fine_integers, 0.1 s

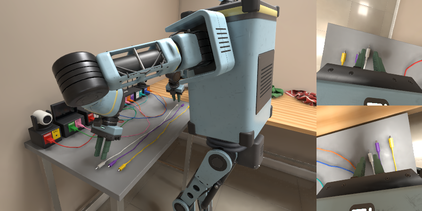R 377 -239 854, 7 -41 -91, -99 -17 0, 24. L 254 450 853, -7 42 -90, 98 18 1, 23. Base. Camera -282 781 1320, 57 -72 -39, -77 -64 4
37668,-23928,85401,21616,-18151,4692,2385,25440,45008,85302,-17763,-21388,-4062,2286,0,0,0

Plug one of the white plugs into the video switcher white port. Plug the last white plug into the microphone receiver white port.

37578,-24046,83501,21791,-17976,4731,2385,25455,44909,83503,-17780,-21378,-4076,2286,-6,-3,0
